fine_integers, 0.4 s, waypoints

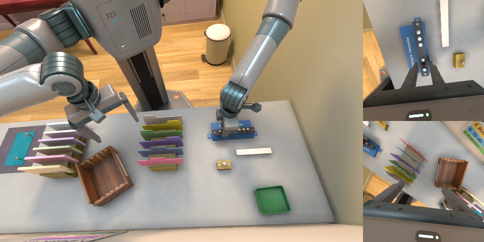R 468 -233 275, 0 0 -100, 0 -100 0, 128. L 605 134 66, 0 0 -100, 88 -48 0, 36. Base. Camera 823 -132 789, -44 16 -88, 51 85 -10
46823,-23340,27461,-31406,5,40,12800,60538,13369,6579,-27015,-15963,24,3558,0,0,0

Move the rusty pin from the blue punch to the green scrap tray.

46779,-23331,27483,-31412,2,16,12800,60522,13347,6075,-27034,-15966,35,3558,-4,6,-2
